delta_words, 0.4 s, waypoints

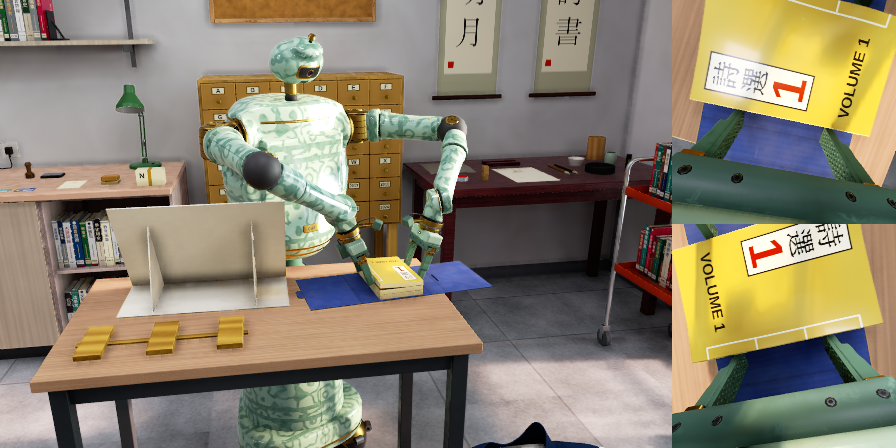R 73 631 1513, 33 94 10, 27 1 -96, 91. L 219 630 1553, -33 94 -8, -27 -1 96, 91. Base. Camera 672, 0 30 95, 100 1 0

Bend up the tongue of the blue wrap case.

R left 9 up 9 near 3 tipright 2 L right 9 up 8 away 2 tipleft 2 B500500500
